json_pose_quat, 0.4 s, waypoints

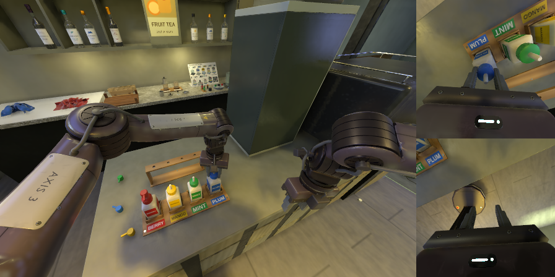R 341 -263 221, 0 0 -100, 9 -100 0, 44. L 523 -28 135, 0 0 -100, 16 99 0, 36. Base. Camera 142 -3 646, 78 0 -63, 0 -100 0
{"right": {"position": [0.341, -0.263, 0.221], "rotation": [0.001, -0.999, -0.043, 0.000], "gripper": 0.044}, "left": {"position": [0.523, -0.028, 0.135], "rotation": [0.001, 0.081, 0.997, 0.000], "gripper": 0.036}, "base": [0.000, 0.000, 0.000]}

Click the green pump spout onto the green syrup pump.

{"right": {"rotation": [0.000, -0.999, -0.043, 0.000]}, "left": {"position": [0.522, -0.028, 0.134], "rotation": [0.001, 0.500, 0.866, -0.001], "gripper": 0.030}}
